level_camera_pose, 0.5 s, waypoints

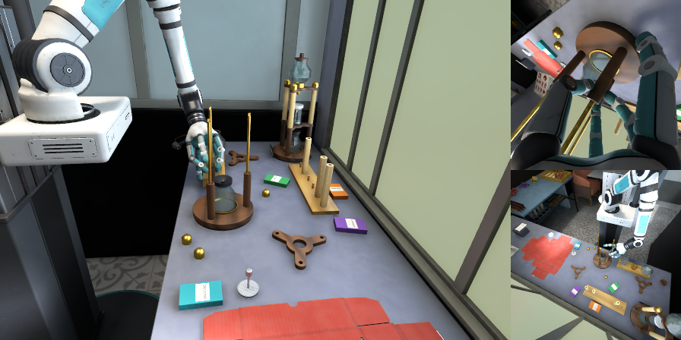R -123 400 840, 35 72 -60, 91 -10 41, 23, tips 0 -18 147, 89 -29 145, 12 17 148, -11 16 148, -90 -29 145. Base. Camera 531, 2 43 90, 100 -4 0
R469600460535572440591490541023t500500500i500500500m500500500r500500500l500500500 B500500500

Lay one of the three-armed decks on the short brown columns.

R469593460535572439591490541032t500495499i518494489m502503499r497504499l482494489
